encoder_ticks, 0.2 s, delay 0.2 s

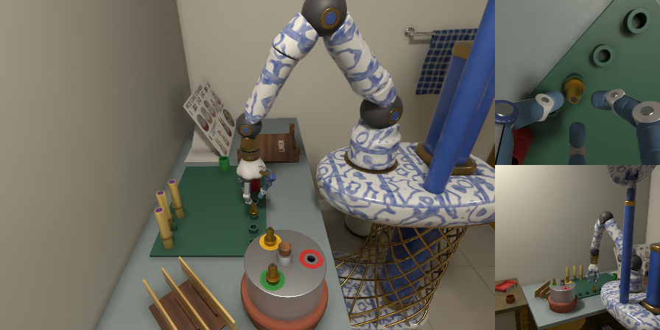R joints -24 33 -18 122 23 28 -24, 438 61 109, -1 1 -100, 97 22 0, 33, tips 0 -25 147, 21 13 147, -21 12 147. Torso joints 570. Camera 396 782 692, 6 -84 -54, -100 -4 -5
1777,2428,1846,3439,2308,2364,1770,33,0,-25,147,21,13,147,-21,12,147,570

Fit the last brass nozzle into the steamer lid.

1782,2436,1845,3434,2305,2361,1767,33,0,-25,147,20,12,147,-21,12,147,570
